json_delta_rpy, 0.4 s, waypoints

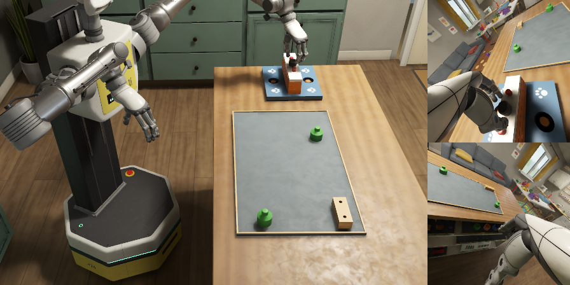R 378 -218 196, 0 0 -100, 98 -21 0, 104, tips 9 -10 133, 25 112 135, 7 113 135, -11 113 131. L 630 526 135, -2 2 -100, -90 43 3, 44, tips 14 -21 134, 25 -81 135, 7 -81 135, -10 -43 71. Base. Camera 1110 -1109 1052, -36 68 -63, 89 45 -2

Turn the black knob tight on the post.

{"right": {"position": {"x": 0.0, "y": 0.1, "z": 0.1}, "thumb": {"thumb_x": 0.0, "thumb_y": 0.1, "thumb_z": 0.0}, "index": {"index_x": 0.0, "index_y": -0.1, "index_z": 0.0}, "ring": {"ring_x": 0.0, "ring_y": -0.1, "ring_z": 0.0}}, "left": {"position": {"x": 0.5, "y": -2.3, "z": -0.1}, "rotation": {"roll": -0.2, "pitch": -1.4, "yaw": 36.8}, "thumb": {"thumb_x": -0.1, "thumb_y": 0.2, "thumb_z": 0.0}, "index": {"index_x": 0.0, "index_y": -0.2, "index_z": -0.4}, "middle": {"middle_x": 0.0, "middle_y": 0.1, "middle_z": 0.0}, "ring": {"ring_x": 0.0, "ring_y": 0.1, "ring_z": 0.0}}}
